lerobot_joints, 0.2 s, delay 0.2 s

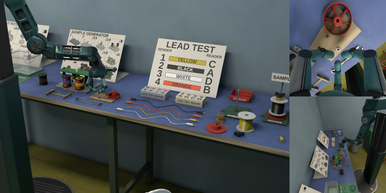R joints 62 12 71 39 -69 106, 322 -316 48, 0 1 -100, -100 -4 0, 21, tips 0 -19 137, 16 9 137, -16 9 137. Torso joints 835. Base. Camera -1323 -1158 791, 87 30 -39, 33 -94 0
{"j1.pos": 61.9, "j2.pos": 12.1, "j3.pos": 71.3, "j4.pos": 38.6, "j5.pos": -68.6, "j6.pos": 106.3, "grip.pos": 14, "thumb_x.pos": 0.0, "thumb_y.pos": -18.9, "thumb_z.pos": 136.7, "index_x.pos": 16.4, "index_y.pos": 9.5, "index_z.pos": 136.6, "middle_x.pos": -16.3, "middle_y.pos": 9.4, "middle_z.pos": 136.5, "t1.pos": 835.2, "forward.pos": 0.0, "left.pos": 0.0, "turn_left.pos": 0.0}

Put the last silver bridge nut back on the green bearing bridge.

{"j1.pos": 62.0, "j2.pos": 12.7, "j3.pos": 67.3, "j4.pos": 39.4, "j5.pos": -65.3, "j6.pos": 104.1, "grip.pos": 15, "thumb_x.pos": 0.0, "thumb_y.pos": -19.0, "thumb_z.pos": 136.7, "index_x.pos": 16.7, "index_y.pos": 9.3, "index_z.pos": 136.6, "middle_x.pos": -16.3, "middle_y.pos": 9.7, "middle_z.pos": 136.6, "t1.pos": 835.2, "forward.pos": 0.0, "left.pos": 0.0, "turn_left.pos": 0.0}
